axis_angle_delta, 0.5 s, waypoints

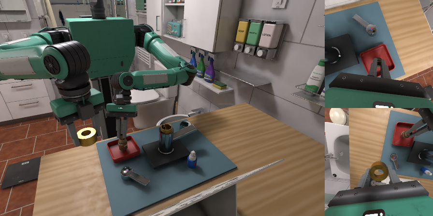R 731 -224 218, -1 0 -100, -28 96 0, 49. L 605 -98 89, 36 -24 -90, -55 -84 0, 11. Base. Camera 1172 -239 531, -76 43 -49, 49 87 1

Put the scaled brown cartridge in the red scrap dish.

right position: 0.0 0.0 0.0; gripper: 3.9
left position: 0.0 0.0 -1.0; gripper: 0.0
base: 0.0 0.0 0.0
